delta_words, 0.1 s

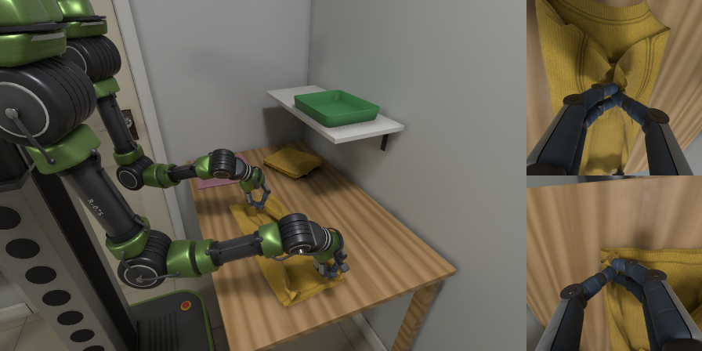R 175 641 523, 24 96 13, -86 27 -42, 0, tips 0 -5 145, 12 5 146, -12 5 146. L -28 614 801, 22 97 11, 87 -25 43, 0, tips 0 5 144, 12 -4 146, -12 -4 146. Base. Camera 1457, -2 52 85, 100 3 0

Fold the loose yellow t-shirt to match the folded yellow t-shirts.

R left 3 down 2 near 1 tipright 1t500537470i500469480m500469480 L left 7 down 10 near 3 tipaway 0t500465473i500530480m500530480
